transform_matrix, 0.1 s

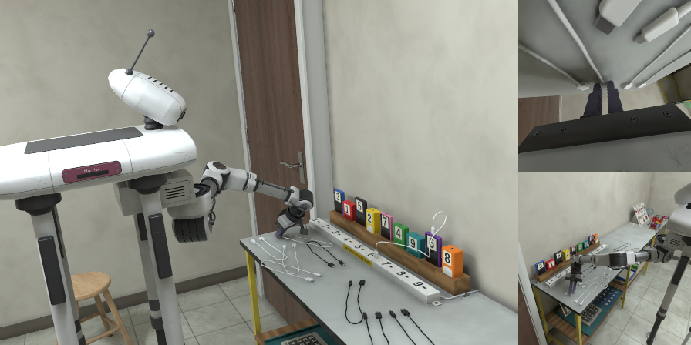R 674 412 23, -29 60 -75, -90 -44 0, 11. Base. Camera -58 -1470 822, 32 91 -26, 93 -36 -10
matrix: 0.327 -0.900 -0.288 0.674 -0.671 -0.436 0.600 0.412 -0.666 -0.003 -0.746 0.023; gripper: 0.011
base: 0.000 0.000 0.000

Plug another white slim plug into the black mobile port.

matrix: 0.328 -0.899 -0.289 0.674 -0.670 -0.437 0.600 0.412 -0.666 -0.003 -0.746 0.069; gripper: 0.000
